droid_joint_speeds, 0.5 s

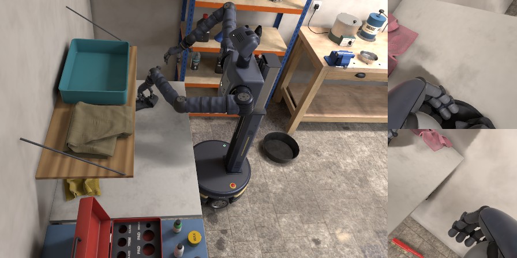R joints 14 120 -48 127 52 -10 55, 395 -441 895, 9 1 -100, 99 10 9, 55, tips 15 12 124, 21 82 125, 4 82 125, -13 82 122, -27 84 109. L joints 78 -6 -87 61 63 -74 48, 566 -134 836, -27 11 -96, -89 35 29, 35, tips 15 -22 124, 21 -72 125, 4 -71 125, -12 -69 121, -28 -72 110. Torso joints 631. Base. Camera 598 1382 2204, -17 -66 -73, -99 10 13

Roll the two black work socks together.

[0.00, 0.00, 0.00, 0.00, 0.00, 0.00, 0.00, 0.43, 0.000, 0.000, 0.000, 0.000, 0.000, 0.000, 0.000, 0.000, 0.000, 0.000, 0.000, 0.000, 0.000, 0.000, 0.000, -0.01, 0.08, -0.03, 0.16, -0.18, 0.12, 0.15, 0.62, 0.000, -0.002, 0.000, 0.000, 0.002, 0.000, 0.000, 0.000, 0.000, -0.001, -0.004, 0.001, 0.000, -0.002, 0.000, 0.000, 0.000, 0.000, 0.000]
